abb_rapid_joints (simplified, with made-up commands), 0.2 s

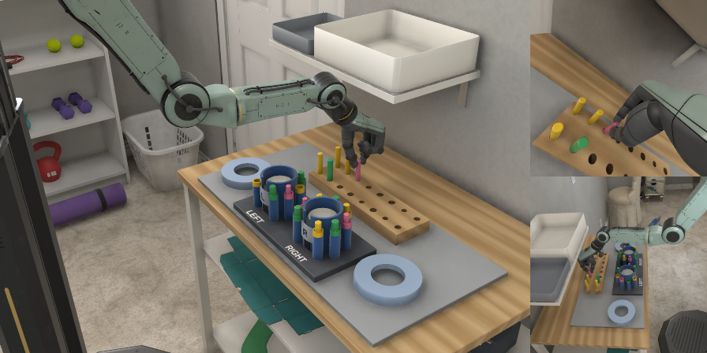R joints -12 23 66 7 -52 -12, 709 179 107, 0 0 -100, 93 37 0, 1, tips 20 41 149, 22 70 151, 8 52 90, -13 48 80. Torso joints 775. Base. Camera 259 -1115 857, 13 85 -51, 98 -17 -4
MoveAbsJ [-12.4,23.0,65.9,7.2,-52.4,-12.0], v10, fine, tool0;
g_MoveTo 0.9;
Set_thumb [19.5,41.1,148.8];
Set_index [21.6,69.6,150.7];
Set_middle [7.9,52.5,89.8];
Set_ring [-13.4,48.2,79.8];
Set_torso [775.2];
Set_base [0.0,0.0,0.0];

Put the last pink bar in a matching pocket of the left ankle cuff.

g_MoveTo 0.0;
Set_thumb [20.5,50.1,145.8];
Set_index [22.6,61.6,147.7];
Set_middle [7.9,51.5,85.9];
Set_ring [-13.4,48.2,75.8];
